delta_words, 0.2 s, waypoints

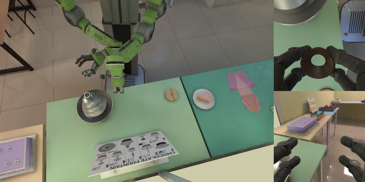R -316 812 501, -81 17 -55, -56 0 83, 70, tips 19 -43 146, 18 43 147, -18 42 146, -18 -43 147. L -80 821 384, 0 100 0, 3 0 100, 22, tips 19 18 146, 18 -21 146, -18 -20 146, -18 16 146. Base. Camera 1820, 2 92 40, 100 -3 0

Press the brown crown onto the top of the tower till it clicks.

R right 1 down 1 tipaway 0 open 1t500500500i500500500m500500500r500500500 L left 40 up 40 near 20 ccw 2 close 14t500491497i500517495m500514495r500486495 B500500500
